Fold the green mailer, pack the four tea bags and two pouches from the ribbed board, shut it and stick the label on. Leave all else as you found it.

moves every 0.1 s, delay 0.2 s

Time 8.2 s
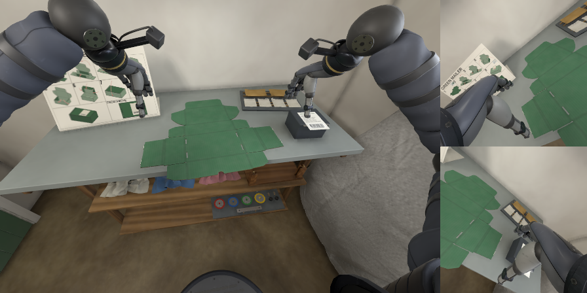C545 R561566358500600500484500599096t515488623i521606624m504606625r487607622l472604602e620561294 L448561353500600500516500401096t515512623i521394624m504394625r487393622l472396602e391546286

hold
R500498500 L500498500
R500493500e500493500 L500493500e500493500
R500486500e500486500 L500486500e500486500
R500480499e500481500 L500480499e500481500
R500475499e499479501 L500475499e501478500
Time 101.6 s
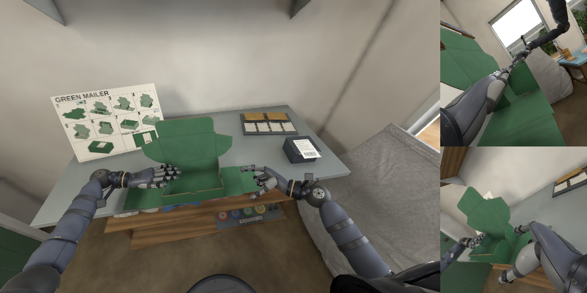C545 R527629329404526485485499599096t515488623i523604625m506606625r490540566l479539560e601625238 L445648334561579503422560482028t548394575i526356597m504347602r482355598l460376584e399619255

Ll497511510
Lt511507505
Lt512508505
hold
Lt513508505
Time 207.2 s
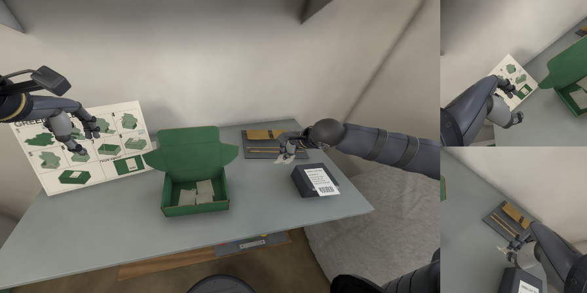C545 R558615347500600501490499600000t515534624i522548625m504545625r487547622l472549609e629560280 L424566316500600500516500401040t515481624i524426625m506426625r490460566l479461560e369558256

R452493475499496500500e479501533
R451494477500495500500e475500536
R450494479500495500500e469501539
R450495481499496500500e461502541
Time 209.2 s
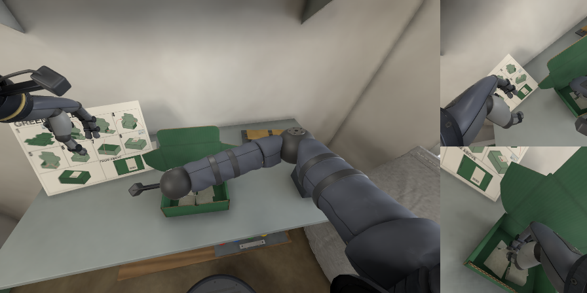C545 R468636323500600500481501598000t515534624i522548625m504545625r487547622l472549609e550578321 L424566316500600500516500401040t515481624i524426625m506426625r490460566l479461560e368558256

R500500500
hold
hold
hold
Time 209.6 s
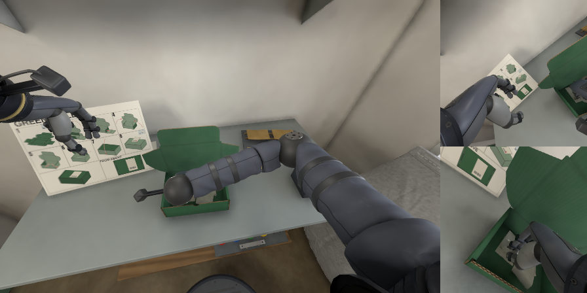C545 R468639323500600500481500598000t515534624i522548625m504545625r487547622l472549609e550579321 L424566316500600500516500401040t515481624i524426625m506426625r490460566l479461560e369558256

hold
hold
R501500501
hold
hold
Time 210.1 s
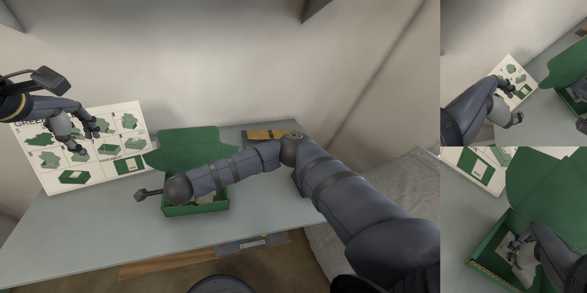C545 R468639324500600500481500598000t515534624i522548625m504545625r487547622l472549609e551579321 L424566316500600500516500401040t515481624i524426625m506426625r490460566l479461560e369558256

hold
hold
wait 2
R500505499
R500510499t501506498i499499499m500505500r500507501l498506501
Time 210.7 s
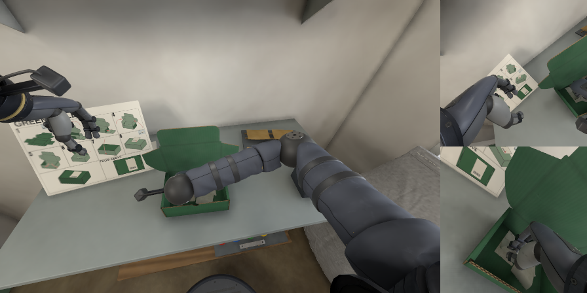C545 R469639324500600500481500598000t515534624i522548625m504545625r487547622l472549609e551579321 L424566316500600500516500401040t515481624i524426625m506426625r490460566l479461560e369558256

R500508500t500494500i500514501m499517501r499516501l498515501
R500503500t500486501i500523501m500527501r500524500l500527500
Rt499484502i500521501m500522501r500517500l502520499
Ri500515500m500513500r501508499
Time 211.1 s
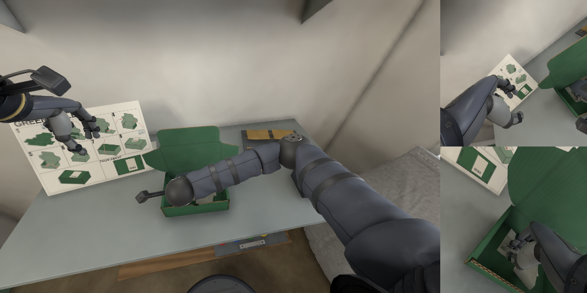C545 R469641324500600500481500598007t515533623i521555625m504556625r487558623l470559611e550580321 L424566316500600500516500401040t515481624i524426625m506426625r490460566l479461560e369558256

Rt500496500r501506499l501504499
R500498500
R500488500
R501475500
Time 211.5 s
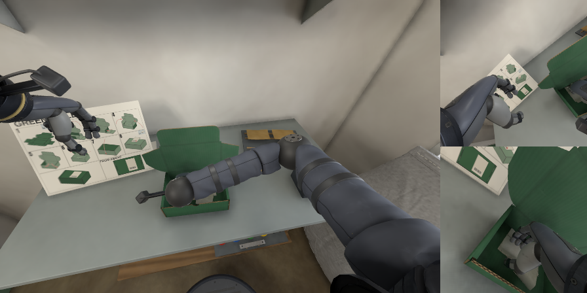C545 R468642324500600500481500598039t515520625i521574626m504574625r488573622l472576609e550580321 L424566316500600500516500401040t515481624i524426625m506426625r490460566l479461560e369558256

R504463499e505478506
R510457498
R524461498
R539470500
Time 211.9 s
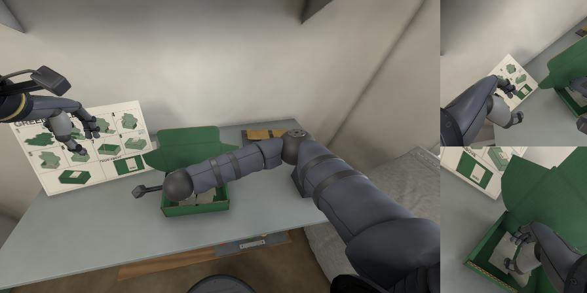C545 R470629323500600500481500598040t515520624i521575626m504574625r488575621l472577609e553573323 L424566316500600500516500401040t515481624i524426625m506426625r490460566l479461560e369558256

R549482503500499500500e551485499
R554492505
R555497506500499500500
R555497506500499500500
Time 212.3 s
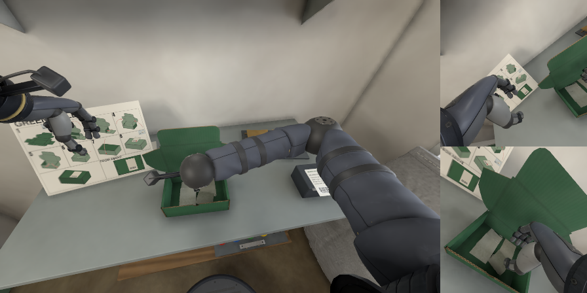C545 R487618324500600500481500598040t515520624i521575626m504574625r488575621l472577609e573567322 L424566316500600500516500401040t515481624i524426625m506426625r490460566l479461560e369558256

R555497507e562492475
R554498509e560489470
R553500514500501499500
R551501521500503499500
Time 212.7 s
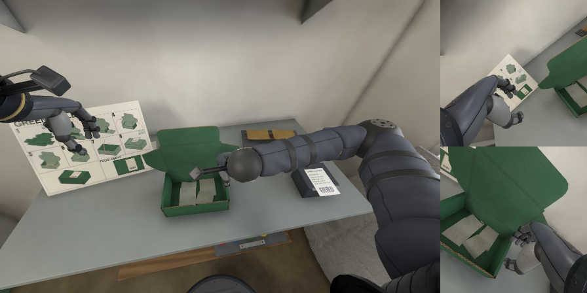C545 R511617327499600500480499598040t515520624i521575626m504574625r488575621l472577609e600564311 L424566316500600500516500401040t515481624i524426625m506426625r490460566l479461560e369558255

R546503529500505500500
R540505536500507500500
R532506543500507500500
R525506548500505500500e503498496
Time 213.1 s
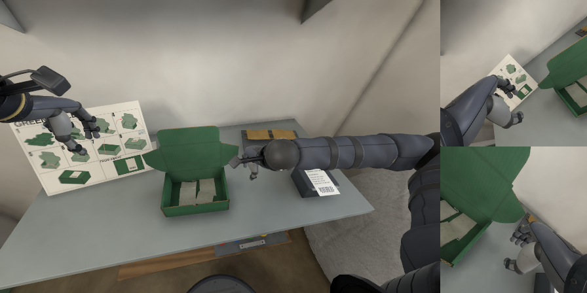C545 R532618337500600500485500599040t515520624i521575626m504574625r488575621l472577609e617562297 L424566316500600500516500401040t515481624i524426625m506426625r490460566l479461560e368558256

R518505552500504500500e497497504
R513504554501503500500e490497511
R511504554501502500500
R510504554501502500500
